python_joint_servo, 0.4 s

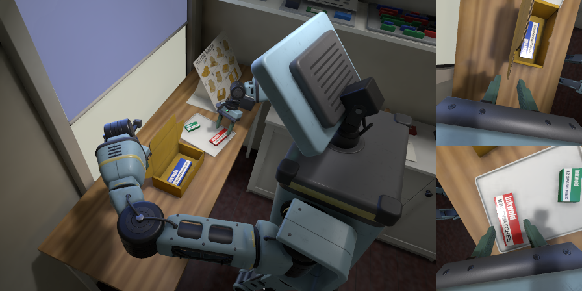R joints 64 58 -71 90 90 -67 -54, 460 -317 51, 6 35 -94, 99 -17 0, 58. L joints 97 30 -90 74 101 -79 -41, 552 149 210, 2 -26 -97, -99 -10 1, 34. Torso joints 519. Base. Camera 75 561 987, 28 -61 -74, -86 -50 8
right.servo_j([1.109, 1.012, -1.246, 1.575, 1.563, -1.174, -0.942])
right.gripper.move(0.058)
left.servo_j([1.697, 0.525, -1.579, 1.285, 1.756, -1.376, -0.723])
left.gripper.move(0.034)
torso.move(0.519)
base.move(0.000, 0.000, 0.000)

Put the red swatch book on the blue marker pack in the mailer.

right.servo_j([1.069, 0.985, -1.254, 1.529, 1.547, -1.130, -0.972])
right.gripper.move(0.018)
left.servo_j([1.697, 0.524, -1.579, 1.284, 1.757, -1.376, -0.723])
